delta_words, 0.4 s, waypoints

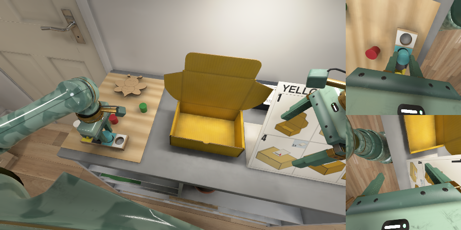R 271 326 172, -25 97 5, 19 0 98, 110. L -234 506 277, -1 100 0, -19 0 -98, 30. Base. Head 20 54. Camera 568, 0 81 58, 100 0 0

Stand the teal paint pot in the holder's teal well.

R right 0 L left 1 down 19 tipaway 0 close 9 B500500500 E499500
